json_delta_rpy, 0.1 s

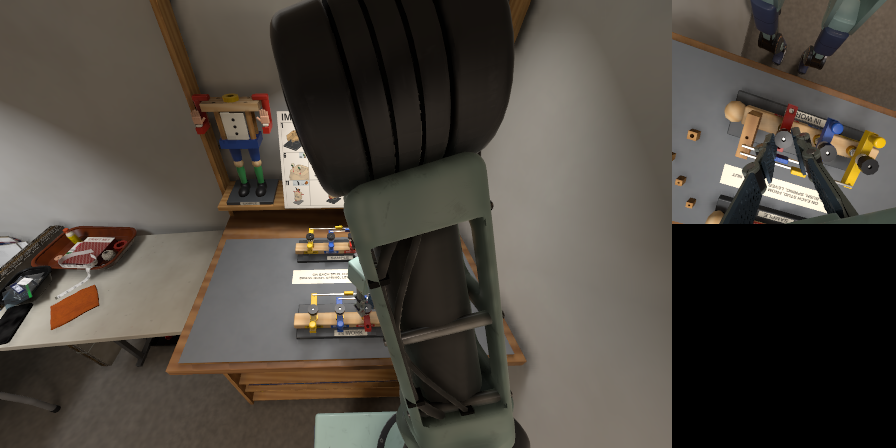R 344 46 981, 0 0 -100, -56 83 1, 26. Base. Camera 3 133 1587, 73 -2 -68, -2 -100 0

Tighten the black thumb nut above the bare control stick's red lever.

{"arm": {"grip": 0.29}}
